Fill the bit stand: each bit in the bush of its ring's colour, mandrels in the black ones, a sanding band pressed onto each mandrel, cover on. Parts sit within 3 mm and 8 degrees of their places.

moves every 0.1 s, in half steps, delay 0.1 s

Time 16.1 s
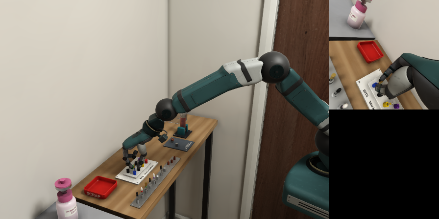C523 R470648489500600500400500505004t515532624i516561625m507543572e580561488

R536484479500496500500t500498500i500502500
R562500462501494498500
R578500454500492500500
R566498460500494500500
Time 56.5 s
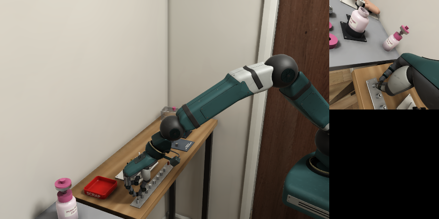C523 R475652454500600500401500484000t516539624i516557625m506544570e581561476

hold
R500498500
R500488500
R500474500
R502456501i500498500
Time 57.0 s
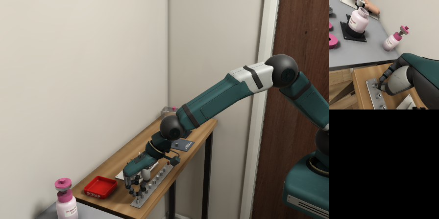C523 R475651454500600500401500484000t515538624i516557625m507544569e581561476

R499446504
R498446521500502500500t500502499
R496454541500506500500t500503499
R493474570500512500500
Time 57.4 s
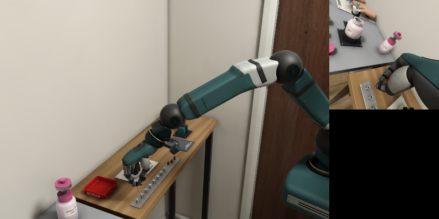C523 R475641456500600500401500484000t515538624i516557625m507544569e584558477

R492490594500516500500i500498499
R490500607500518500500t500502500
R491500610500518500500
R491500610500518500500
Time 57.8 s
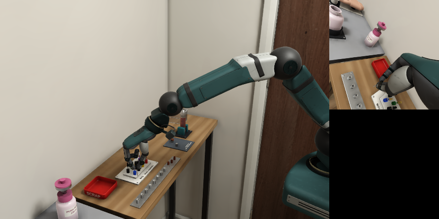C523 R473638473500600500400500495000t515539624i516557625m507544569e585557483

R492500608500518500500
R493500599500516500500
R494500588500514500500
R494500566500510500500
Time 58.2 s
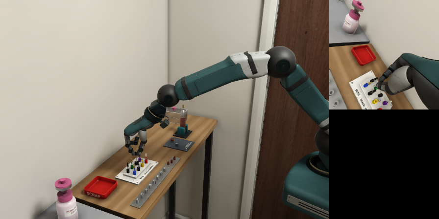C523 R471638494500600500400500508000t515539624i516556625m507544569e584558490

R497504544500506500500
R499520523
R500536510
R501538503500500500500
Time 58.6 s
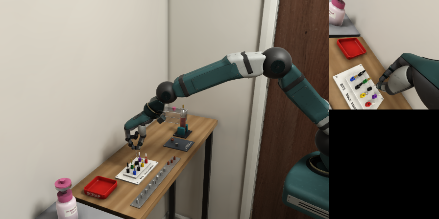C523 R470639504500600500401500513000t515539624i516556625m507544569e582559493

R502526501
R502512501
R500504500
hold
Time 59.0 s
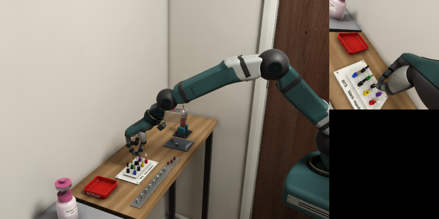C523 R470645504500600500401500513000t515539624i516556625m507544569e581561493

hold
R497500505
R492504509500502500500
R493508507
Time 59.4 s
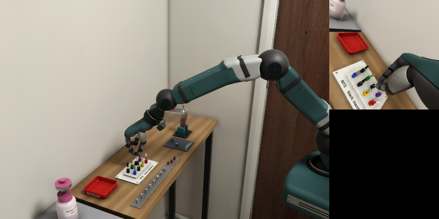C523 R470645505500600500401500513000t515539624i516556625m507544569e581561493

R496508502
R500508500
R503510499
R503512499
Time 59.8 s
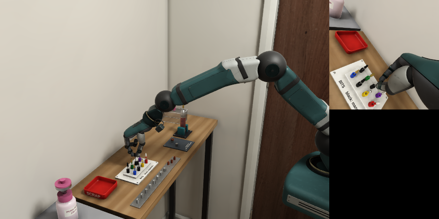C523 R469647505500600500401500514000t515539624i516556625m507544569e579562494

R503510499
R503508499t500501500i500499500
R500506500t500499500i500501500
R500504500t500497500i500503500
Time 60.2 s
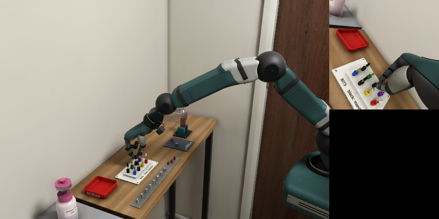C523 R469649505500600500401500514000t515538624i516557625m507544569e579562494

Rt500496500i499504500
Rt500496500
Rt500496500m500500502
R500494500m500499503
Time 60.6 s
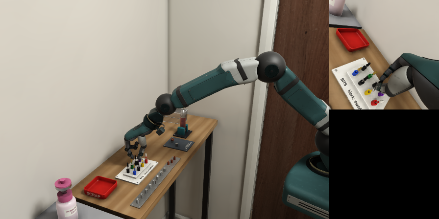C523 R469650505500600500401500514003t515534624i516560625m507544569e579563494

R500474500i500501500m500499503
R503456499t500499500m500500502
R517466500m500501502
R535486502t500498500i500502500
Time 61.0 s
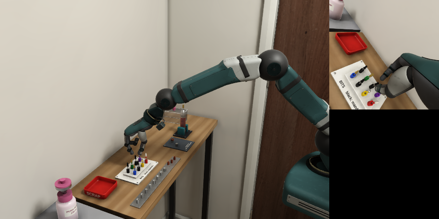C523 R470644505500600500401500514005t515532624i516561625m507543573e580561494

R560498504500502500500
R580500503
R590500503500504500500
R589500505
